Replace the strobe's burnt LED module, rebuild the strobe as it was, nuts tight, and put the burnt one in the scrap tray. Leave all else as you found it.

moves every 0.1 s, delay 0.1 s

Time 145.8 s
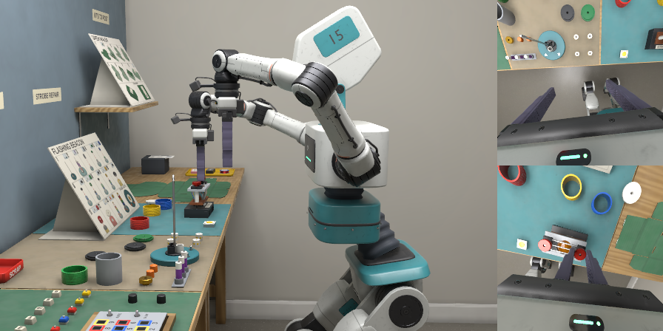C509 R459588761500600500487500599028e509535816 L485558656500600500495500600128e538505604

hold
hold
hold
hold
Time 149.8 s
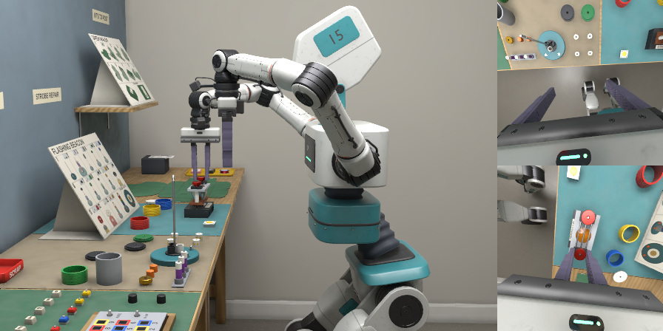C509 R459588761500600500400500493028e515517810 L485558656500600500495500600128e538505604

R499500500500442500500
R499500500500442500500
R500500500500442500500
R500500500500442500500e498507503
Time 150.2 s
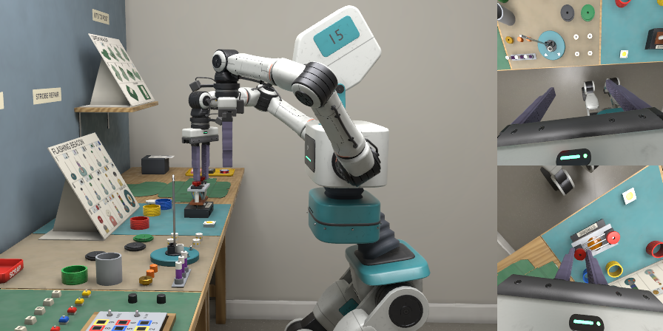C509 R458588761500600500443500418028e513522813 L485558656500600500495500600128e538505604

R500500499500442500500
R500500499500442500500
R500500499500442500500
R500500499500442500500e498506502
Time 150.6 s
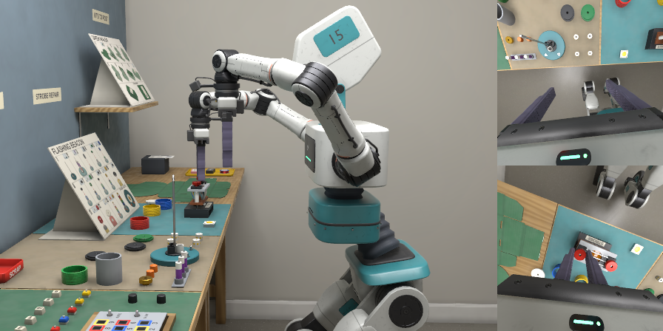C509 R458588761500600500537500407028e512527814 L485558656500600500495500600128e538505604

R500500499500442500500
R500500499500442500500
R500501499500442500500
R500501499500441500500e498505500
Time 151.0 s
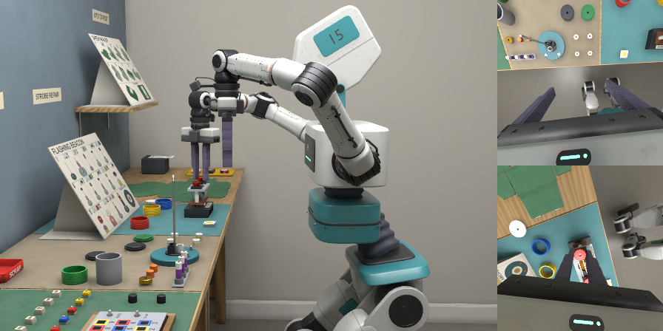C509 R458588761500600500592500460028e511529815 L485558656500600500495500600128e538505604

R501501499500441500500
R501501499500442500500
R501501499500442500500
R501501499500442500500e497505500
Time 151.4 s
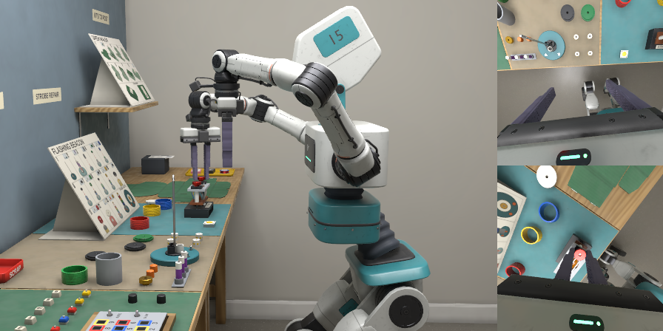C509 R458588761500600500589500546028e510532815 L485558656500600500495500600128e538505604

R501501499500442499500
R501501499500442499500
R501501499500441500500e498505500
R501501499500445500513
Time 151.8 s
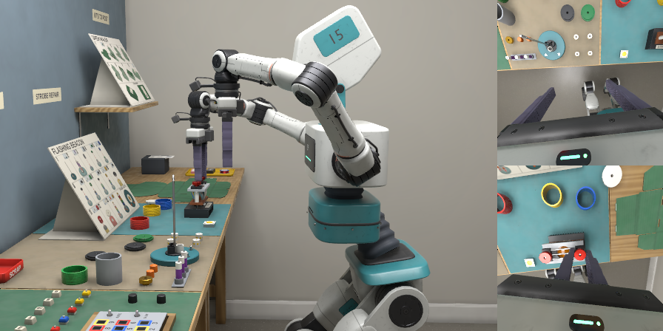C509 R458588761500600500521500598028e508535815 L485558656500600500495500600128e538505604

R501501499500467499500
R501501499500489499500
R501501500500498500500
hold
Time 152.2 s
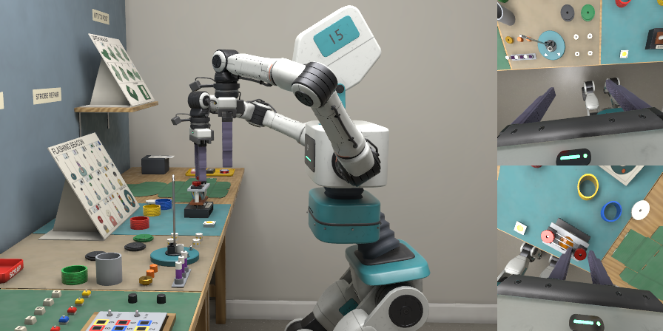C509 R458588761501600500469500595041e508536815 L485558656500600500495500600128e538505604

R500500500
hold
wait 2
R500500500500525500500
R500500500500549500500e503493500
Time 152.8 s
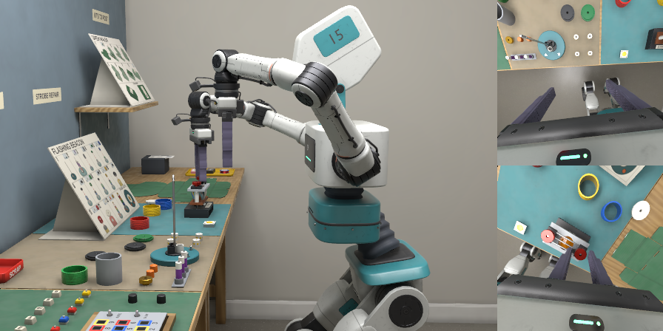C509 R458589761500600500469500595041e508536815 L485558656500600500495500600128e538505604

R500500500500557500500
R500499500500558500500
R500500500500558500500
R500500500500558500500e503493500
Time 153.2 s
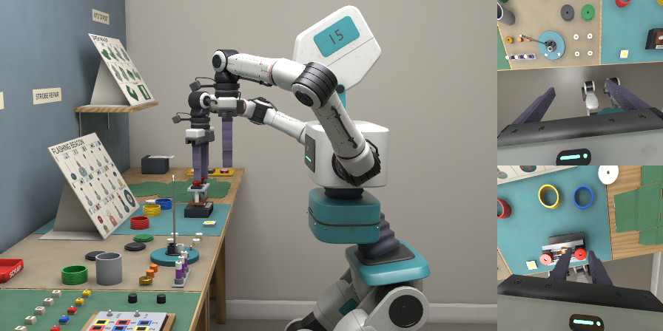C509 R459589761500600500547500588041e509534815 L485558656500600500495500600128e538505604

R500500500500558500500
R500499500500558500500
R500500500500558500500e503493499
R500500500500558500500
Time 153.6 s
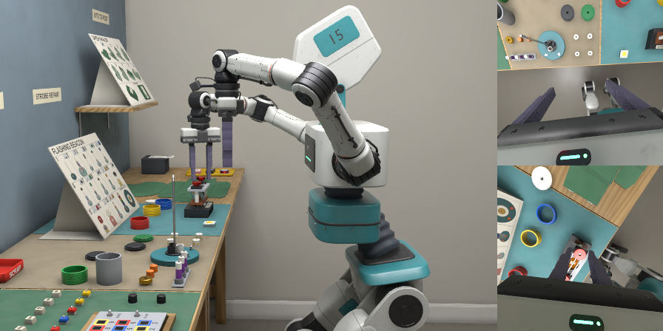C509 R459588761500600500598500519041e510531815 L485558656500600500495500600128e538505604

R500499500500558500500
R500500500500558500500e503491498
R499500500500558500500
R500500500500558500500
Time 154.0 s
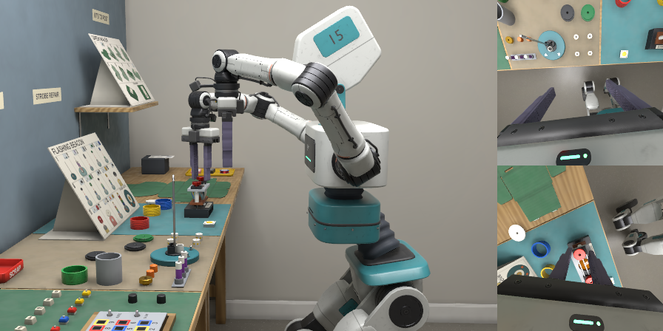C509 R458588761500600500577500436041e511528814 L485558656500600500495500600128e538505604

R500500500500558500500
R500500500501558500500e503490497
R500499500501558500500
R500499500500558500500
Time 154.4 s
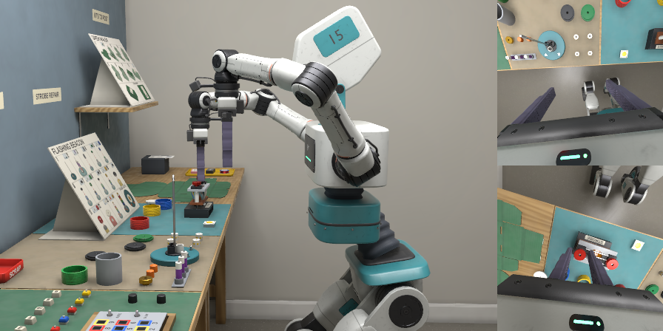C509 R458588761500600500498500400041e512524813 L485558656500600500495500600128e538505604

R500500500500558501500e505490497
R500500500500558500500
R500500500500557500500
R500500500500557500500
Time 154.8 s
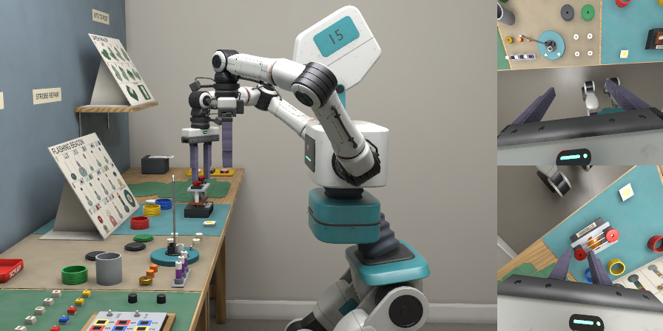C509 R458588761500600500421500438041e514520812 L485558656500600500495500600128e538505604

R500500500500558500500e504488493
R500499500500554500460
R500499500500534500500
hold
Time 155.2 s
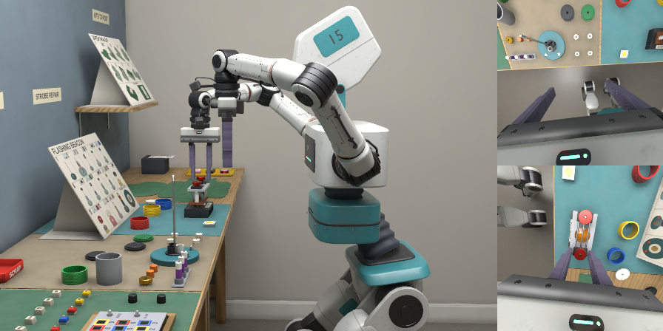C509 R458588761500600500402500519041e516516810 L485558656500600500495500600128e538505604

hold
hold
R501500500500500500500
hold
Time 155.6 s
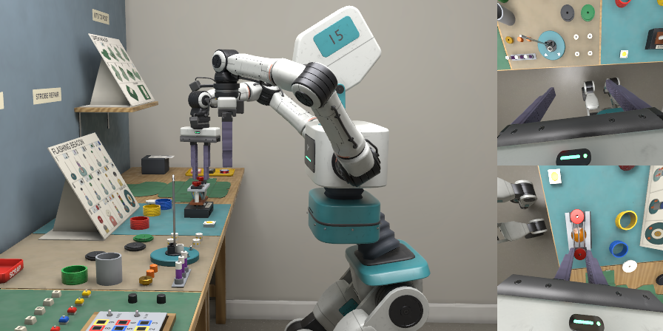C509 R458588761500600500404500529028e516515809 L485558656500600500495500600128e538505604

hold
R500501500500475500500
R500501500500451500500
R500501500500443500500
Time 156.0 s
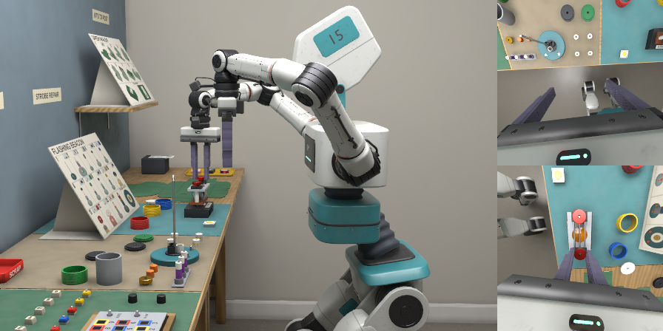C509 R458588761500600500401500514028e516516810 L485558656500600500495500600128e538505604

R500501500500442500500e496508504
R500501500500442500500
R500501500500442500500
R500501500500442500500
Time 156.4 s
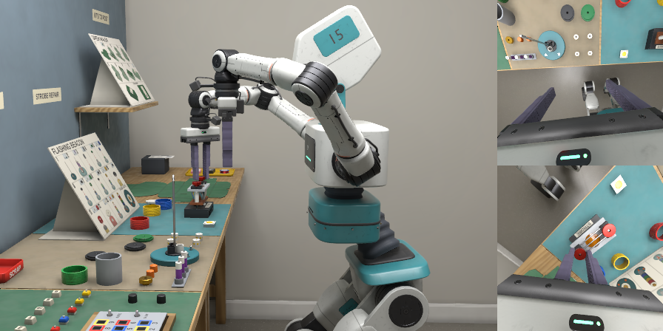C509 R458588761500600500426500433028e514520812 L485558656500600500495500600128e538504604

R500501499500442500500
R500501499500442500500e498507502
R500501499500442500500
R500501499500442499500
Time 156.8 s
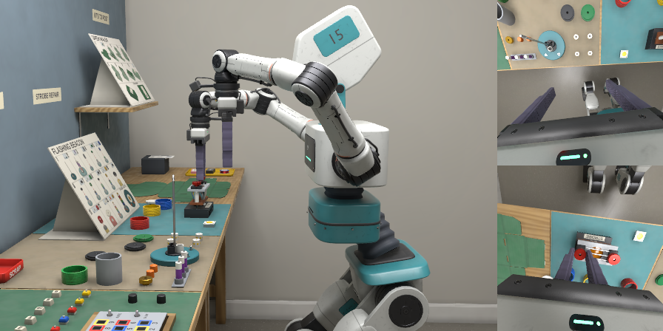C509 R458588761499600500505500400028e512525814 L485558656500600500495500600128e538505604

R500501499500441499500
R500501499500441500500e498507502
R500501499499442500500
R500501499499442500500
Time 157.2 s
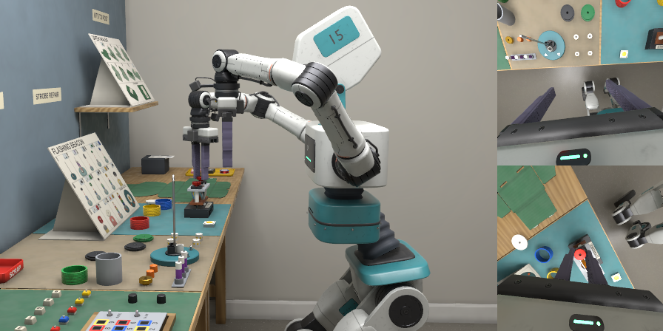C509 R458588761500600500581500441028e511528814 L485558656500600500495500600128e538505604

R500501499500442500500e498505501
R501501499500442500500
R501501499500442499500
R500501499500442499500
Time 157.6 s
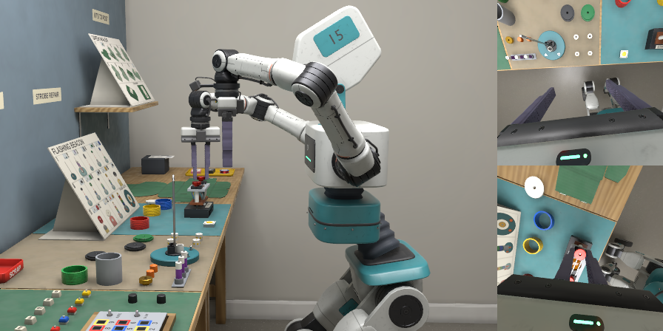C509 R458588761499600500597501525028e510531815 L485558656500600500495500600128e538505604

R501501499500442499500e498505500
R501502499500442500500
R501502499500442500500
R501502499500441499500
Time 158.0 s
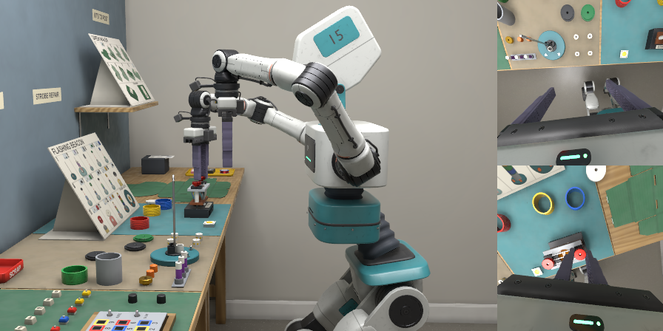C509 R458588761499600500542500591028e509534815 L485558656500600500495500600128e538505604

R501502499500445499513e498504500
R501502500500467499500
R501502500500489499500
hold
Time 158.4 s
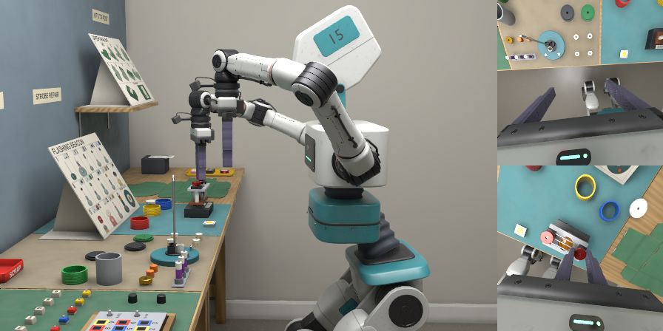C509 R458588761500600500471500596028e508536815 L485558656500600500495500600128e538505604

hold
R500500499500500500500
hold
hold
